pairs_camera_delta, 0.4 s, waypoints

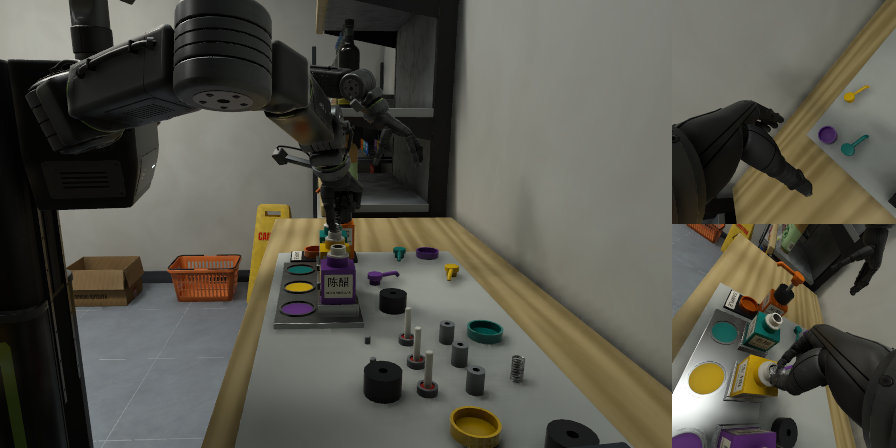R -1 1 878, -1 97 23, 36 -21 91, 6, tips 13 26 104, 13 51 106, 5 38 55, -8 35 48, -18 34 44. L 144 -147 1128, 0 97 24, -98 -4 18, 81, tips 13 10 103, 18 -89 104, 3 -90 105, -11 -90 102, -24 -88 86. Base. Camera 1217, 0 -97 -24

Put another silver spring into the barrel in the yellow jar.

R: position x=+4 y=-15 z=-10 grip=+4 thumb thumb_x=+0 thumb_y=-2 thumb_z=+0 index index_x=+0 index_y=+3 index_z=+0 middle middle_x=+0 middle_y=+0 middle_z=+0 ring ring_x=+0 ring_y=-1 ring_z=+1 little little_x=+1 little_y=+0 little_z=+1 | L: position x=+0 y=+0 z=+0 | base forward=+0 left=+0 turn_left=+0.0
